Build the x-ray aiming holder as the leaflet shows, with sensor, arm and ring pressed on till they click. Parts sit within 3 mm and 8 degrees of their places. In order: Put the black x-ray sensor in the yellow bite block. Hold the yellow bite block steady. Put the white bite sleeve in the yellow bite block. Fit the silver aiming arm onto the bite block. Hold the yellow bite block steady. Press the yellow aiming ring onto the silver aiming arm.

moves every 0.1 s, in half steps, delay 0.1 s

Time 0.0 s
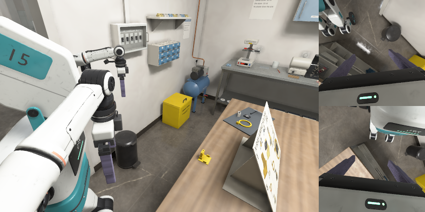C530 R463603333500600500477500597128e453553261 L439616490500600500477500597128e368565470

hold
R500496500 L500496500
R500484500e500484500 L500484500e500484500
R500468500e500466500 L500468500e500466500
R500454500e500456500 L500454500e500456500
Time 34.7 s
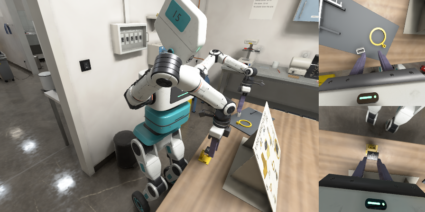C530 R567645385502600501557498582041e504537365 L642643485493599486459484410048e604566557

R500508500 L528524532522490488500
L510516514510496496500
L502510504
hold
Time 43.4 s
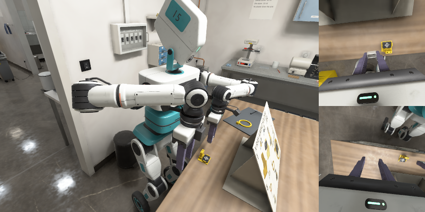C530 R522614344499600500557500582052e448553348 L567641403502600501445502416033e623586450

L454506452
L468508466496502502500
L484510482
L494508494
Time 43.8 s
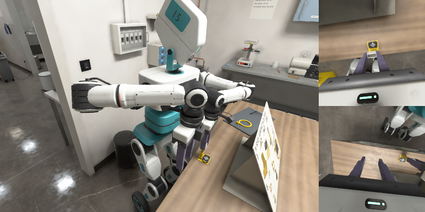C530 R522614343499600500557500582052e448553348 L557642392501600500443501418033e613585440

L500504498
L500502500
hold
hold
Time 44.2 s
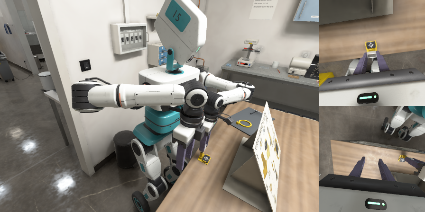C530 R522614344499600500557500582052e448553348 L556643391501600499443500418033e613586439

L500502500
L502506500
L502512500
L500514500
L500516500
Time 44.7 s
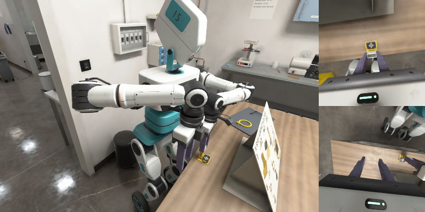C530 R522614344499600500557500582052e448553348 L556644391501600500443500418033e613587440

L500520500
L500526500
L500528500
L500524500
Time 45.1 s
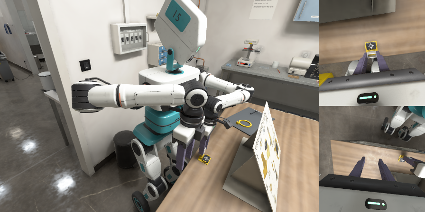C530 R522614344499600500557500582052e448553348 L556649391501600500443500418033e613589440

L500516500
L500508500
hold
hold
L500502500500500500512
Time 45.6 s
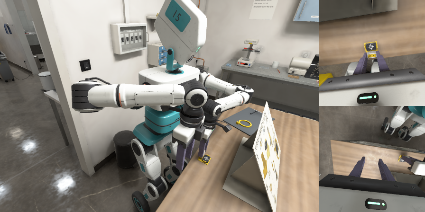C530 R522614344499600500557500582052e448553348 L556652391501600500443500418033e613591440

hold
hold
hold
hold
hold
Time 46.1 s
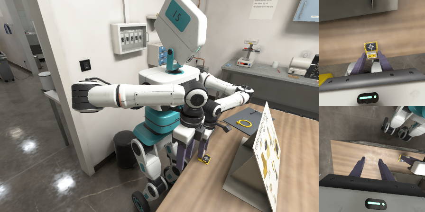C530 R522614344499600500557500582052e448553348 L556653391501600500443500418045e613591440

L500496500
L500492500
L500482502
L502472504
L512468514500502500473
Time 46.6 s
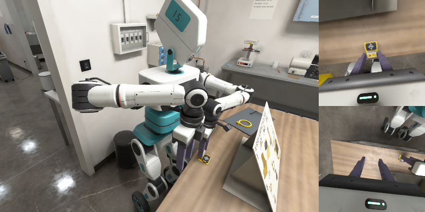C530 R522614344499600500557500582052e448553348 L556651392501600499443500418045e613590440

L526470530
L545478550500504500500
L563490571502506500500
L575496583502506500500
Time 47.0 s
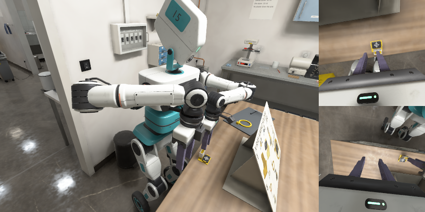C530 R522614343500600500557500582052e448553348 L562644398501600499441500419024e619587446

L583500589502506500500
L587502591502508500500
L589504591502508500500
L591502589502508498500
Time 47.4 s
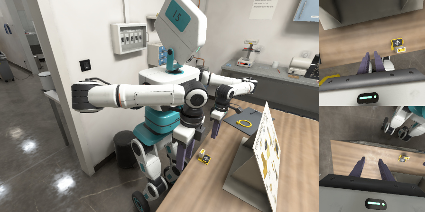C530 R522614344500600500557500582052e448553348 L579644417501600499437499422018e633589469

L593502587502508498500
L593502585504506500500
L595502583504506500500
L597502579502508498500
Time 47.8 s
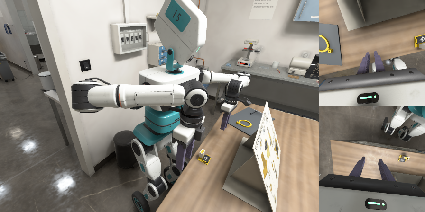C530 R522614344500600500557500582052e448553348 L599644436501600499433500426018e638590500

L599502577500508498500
L601502575502506498500
L603502573502506500500
L603500571502508500500
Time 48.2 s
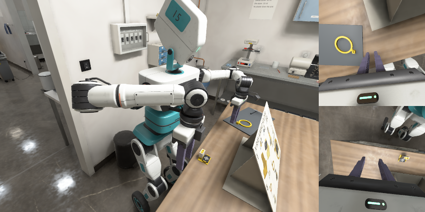C530 R522614344500600500557500582052e448553348 L621645454501600499429500429018e631589528

L603500569502508498500
L605502565500508498500
L609502563500508498500
L611502563502508498500
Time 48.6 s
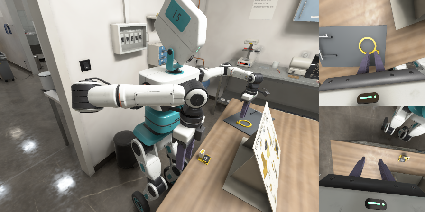C530 R522614344500600500557500582052e448553348 L643645469500600499425500434018e623587542

L611502559502506498500
L611502555500506498500
L613502553500508498500
L610502549502508498500
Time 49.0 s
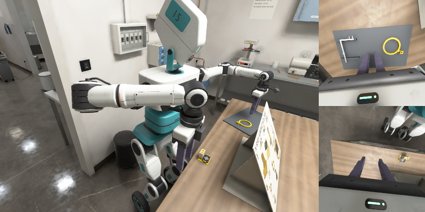C530 R522614344500600500557500582052e448553348 L668645483500600499422500438018e622587543

L602504543502506496500
Re500502500 L584508535500506496500e520500466
L562512523
L538510512
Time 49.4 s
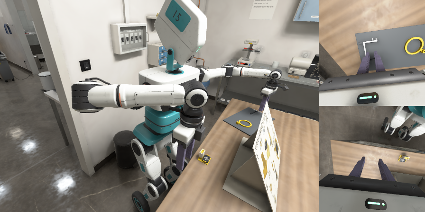C530 R522614344499600500557500582052e448553349 L689646494500600499419500442018e627588536

L516510502502502498500
L506508498
hold
hold
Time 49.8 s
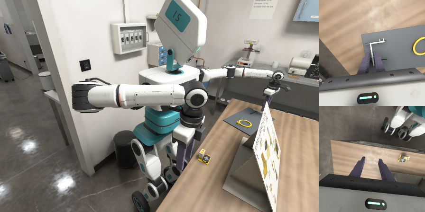C530 R522614344499600500557500582052e448553348 L694648495501600500418501443018e629588533

hold
hold
L500506500
L500516498
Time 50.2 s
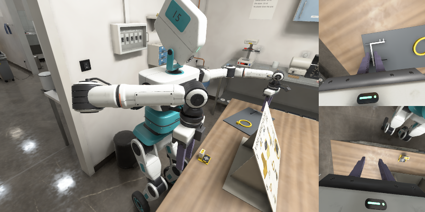C530 R522614344499600500557500582052e448553348 L694649495501600500418501443018e628588533

L500524498
L500526498
L500522500
L502514500
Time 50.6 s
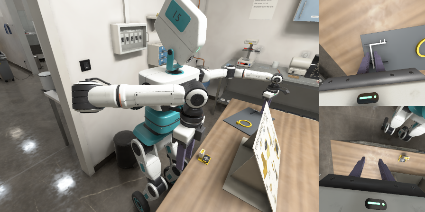C530 R522614344499600500557500582052e448553348 L694654495501600500418501443018e628589533

hold
L500502500
L500502500500500500482
hold
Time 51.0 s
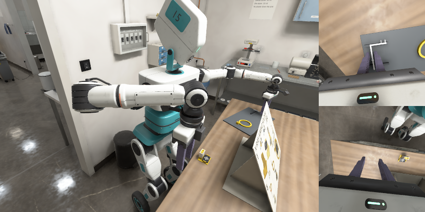C530 R522614344499600500557500582052e448553348 L694655495501600500418501443018e628590533

hold
hold
hold
hold
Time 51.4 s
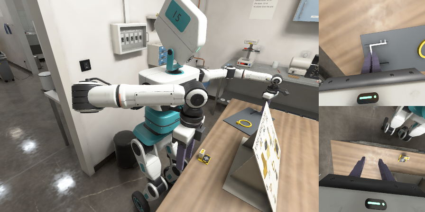C530 R522614344499600500557500582052e448553348 L694655495501600500418501443004e628590533

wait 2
L500492500
L498486500
L496476498
L492466494498496502500
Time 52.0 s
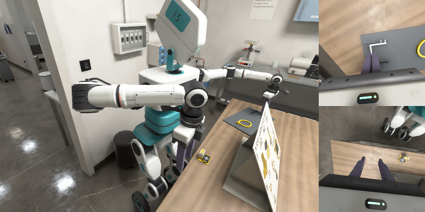C530 R522614344499600500557500582052e448553348 L694653495501600500418501443004e628589533

L476464482496488506500
L456468470494478510500
L434474455490468516500
R502500502500500500470 L417480443488462522500
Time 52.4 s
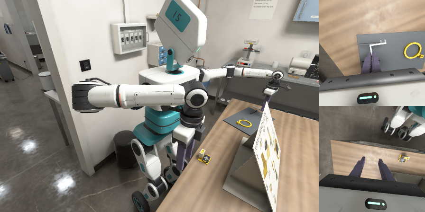C530 R522614344499600500557500582052e448553348 L687646490497600496426495433004e628588534

R512502510502500498500 L407484437486458526500
R526504522504502496500 L405486435488456528500
R550508540506504492500 L405486433490456530500
R571514557508506488500e542484496 L403486431490456530500
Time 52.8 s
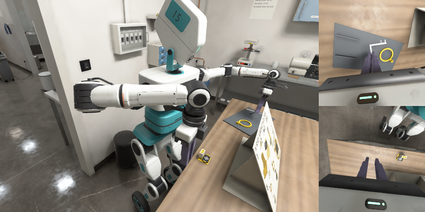C530 R527614347502600502558497582022e450553348 L667642476482597483453477415004e625588538

R589516571512506486500e556480497 L403486433492456532500
R599516581514508486500e566484495 L405484433494458534500
R605518585516508484500e572490495 L405482433496458536500
R605518585516508484500e572492499 L405484433498460538500
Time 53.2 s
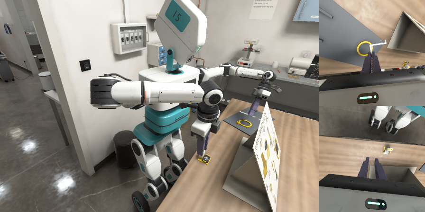C530 R546618363511599511561485578022e462549347 L646639461468590470490466407004e624588541

R605516585516508484500e574496501 L405484433498460538500
R605516585516508482500e576502503 L405482433500462538500
R605516585516508482500e578506505 L405480433502464540500
R605516583518508484500e580508511 L405480431502464542500
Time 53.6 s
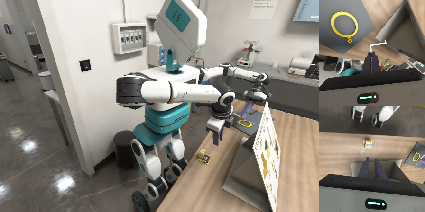C530 R569622382522595521563469571022e480548348 L625635447455579459527468409004e623588542

R605516583518508484500e582512515 L405482433504466542500
R603516585516508484500e580518517 L407482435506468544500
R597518583516506484500e578520521 L413482437506470542500
R587520579516506486500e572520525 L423484443506474538500
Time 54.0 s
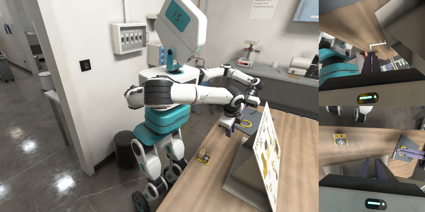C530 R591625401533589531563455563022e498550352 L605631432444565449556485419004e624589540

R565522569512506490500 L440486457504482530500
R543524556508504492500 L460490470502488520500
R522518536 L478496484502492510500
R506514518 L492498494
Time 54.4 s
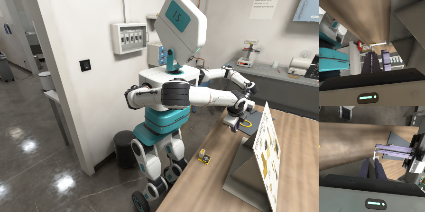C530 R603630415539584537562446557022e512554357 L593628424439555443568499426004e626591537

R500506508 L500500498500500502500
hold
hold
hold
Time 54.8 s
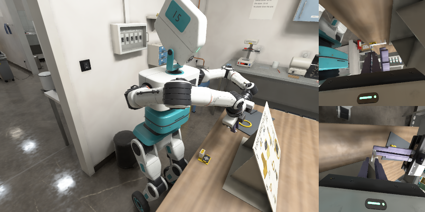C530 R604632417539584537562446557022e513554358 L593628423438554443568500427004e626591536

R506510504
R512518508
R512520508
R510516506
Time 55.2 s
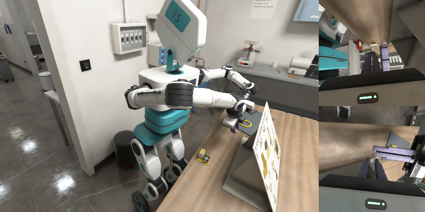C530 R605634418539584537562446557022e515555359 L593628423438554443568500427004e626591536

R504512504
R502506502
hold
hold
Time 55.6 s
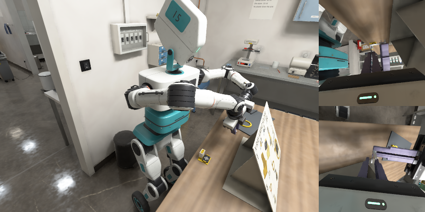C530 R606636419539584537562446557022e517556359 L593628423438554443568500427004e626591536

R500500500500500498478
hold
hold
hold
hold
